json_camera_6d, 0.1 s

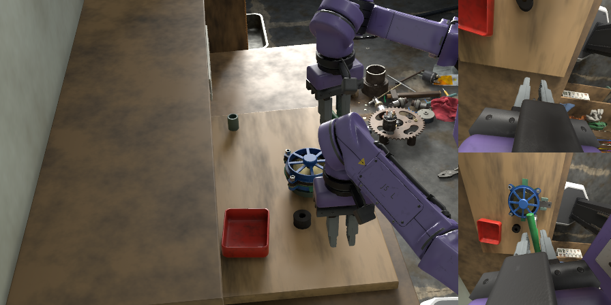R 202 -63 1294, 7 78 62, 94 -26 22, 24. L 196 146 1167, 7 78 62, 100 -8 -1, 21. Base. Camera 982, -7 -78 -62
{"right": {"position": [0.202, -0.063, 1.294], "rotation": [-0.335, -0.563, 0.756, 0.939, -0.263, 0.221], "gripper": 0.024}, "left": {"position": [0.196, 0.146, 1.167], "rotation": [-0.040, -0.616, 0.787, 0.997, -0.080, -0.012], "gripper": 0.021}, "base": [0.000, 0.000, 0.000]}

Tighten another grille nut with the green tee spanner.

{"right": {"position": [0.202, -0.063, 1.293], "rotation": [-0.331, -0.564, 0.756, 0.941, -0.261, 0.217], "gripper": 0.024}, "left": {"position": [0.196, 0.146, 1.166], "rotation": [-0.040, -0.616, 0.787, 0.997, -0.080, -0.012], "gripper": 0.021}, "base": [0.000, 0.000, 0.000]}
